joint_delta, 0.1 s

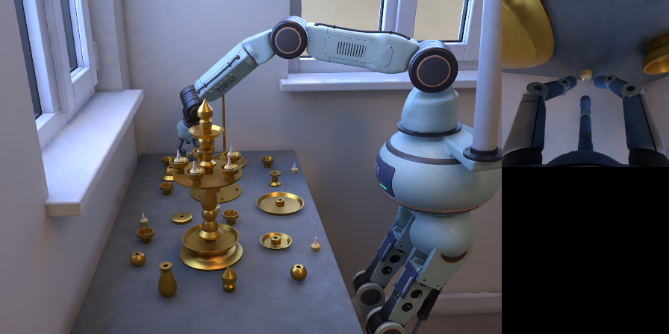R joints 16 69 56 -50 42 38, 651 -333 42, 13 -59 -80, 93 -19 30, 32, tips 0 -24 147, 21 12 146, -21 12 146. Torso joints 308. Base. Camera 525 1285 648, -5 -92 -39, -100 5 -1

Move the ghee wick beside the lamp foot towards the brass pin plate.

R506530462506502489501t500500500i500500500m500500500 B500500500
